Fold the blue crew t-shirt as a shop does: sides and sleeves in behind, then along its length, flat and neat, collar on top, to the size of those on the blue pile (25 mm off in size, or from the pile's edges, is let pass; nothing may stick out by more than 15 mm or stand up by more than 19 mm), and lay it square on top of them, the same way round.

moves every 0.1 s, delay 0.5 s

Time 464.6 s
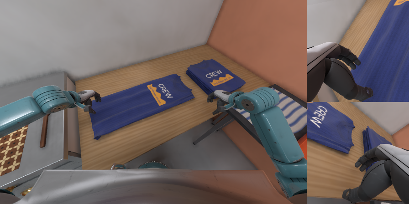C555 R576613323500600500500500600059t515510624i521584625m504584625e606595239 L423613324500600499499499400059t515490624i521416625m504416625e370563249 E500555

L500501500e503509498
hold
hold
hold
hold
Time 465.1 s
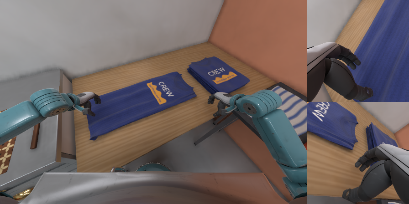C555 R576613319500600499500501600059t515510624i521584625m504584625e609593236 L423613320500600499499499400059t515490624i521416625m504416625e371568244 E500555

Re512489501
Re525475503
Re530466505
Re528464506
Re524463507
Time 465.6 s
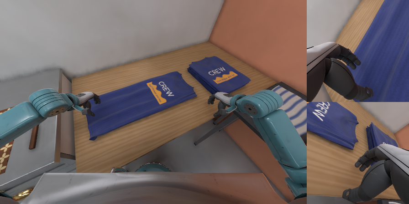C555 R576613319500600500500500600059t515510624i521584625m504584625e609592237 L423613320500600499499499400059t515490624i521416625m504416625e371569244 E500555

Re521464508
Re517466509
Re513470509
Re510473508
Re508475508
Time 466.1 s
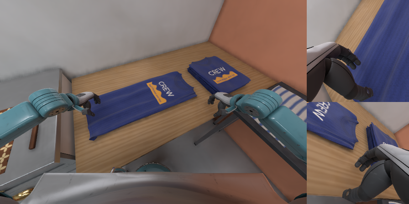C555 R576613319500600500500500600059t515510624i521584625m504584625e622576239 L423613321500600499499499400059t515490624i521416625m504416625e371569244 E500555

Re506478507
Re505481506
Re504483506
Re503485505
Re502487505
